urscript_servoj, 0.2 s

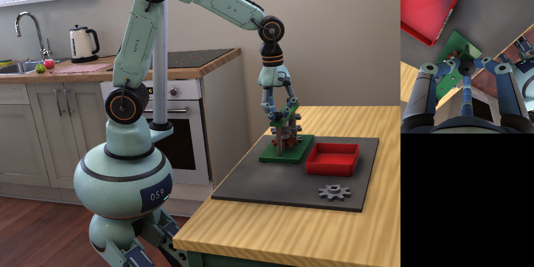R joints -31 9 106 -7 55 -167, 367 219 171, 0 0 -100, -93 -36 0, 30, tips 0 -23 147, 19 11 146, -20 11 147. Torso joints 161. Base. Camera 1054 -973 587, -61 73 -31, 79 60 -12
servoj([-0.5414, 0.1562, 1.8568, -0.1182, 0.9659, -2.9121])
rq_move(201)
set_thumb([0.000, -0.023, 0.147])
set_index([0.019, 0.011, 0.146])
set_middle([-0.020, 0.011, 0.147])
set_torso([0.161])
set_base([0.000, 0.000, 0.0000])

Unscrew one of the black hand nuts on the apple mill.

servoj([-0.5413, 0.1567, 1.8562, -0.1182, 0.9660, -2.9214])
rq_move(226)
set_thumb([0.000, -0.022, 0.146])
set_index([0.019, 0.010, 0.146])
set_middle([-0.019, 0.011, 0.146])
